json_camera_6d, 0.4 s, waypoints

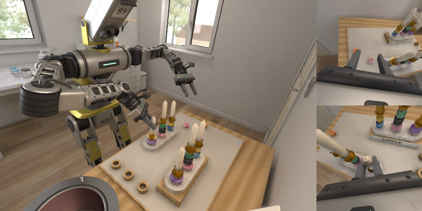R -19 87 721, 64 71 28, -13 46 -88, 19. L 183 -66 899, 35 89 -30, -86 18 -48, 50. Base. Camera 1372, 7 -88 -47
{"right": {"position": [-0.019, 0.087, 0.721], "rotation": [0.754, -0.529, -0.389, -0.132, 0.458, -0.879], "gripper": 0.019}, "left": {"position": [0.183, -0.066, 0.899], "rotation": [0.373, -0.426, -0.824, -0.858, 0.180, -0.481], "gripper": 0.050}, "base": [0.000, 0.000, 0.000]}

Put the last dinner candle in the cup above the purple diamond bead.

{"right": {"position": [-0.020, 0.088, 0.721], "rotation": [0.756, -0.527, -0.388, -0.133, 0.457, -0.879], "gripper": 0.039}, "left": {"position": [0.183, -0.066, 0.899], "rotation": [0.373, -0.426, -0.824, -0.858, 0.180, -0.481], "gripper": 0.050}, "base": [0.000, 0.000, 0.000]}
